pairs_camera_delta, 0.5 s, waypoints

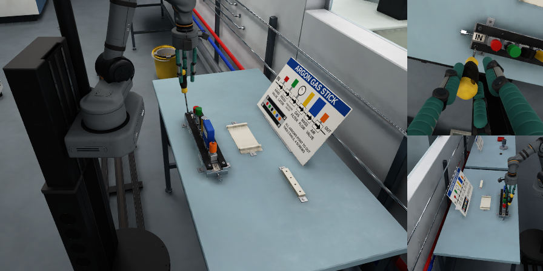R -71 -238 1386, 0 80 60, 94 20 -26, 37. Base. Camera 846, 0 -81 -59

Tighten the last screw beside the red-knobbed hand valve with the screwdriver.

position x=+1 y=-3 z=-4 rotation rx=-0.4 ry=-24.6 rz=-18.9 grip=-9 | base forward=+0 left=+0 turn_left=+0.0
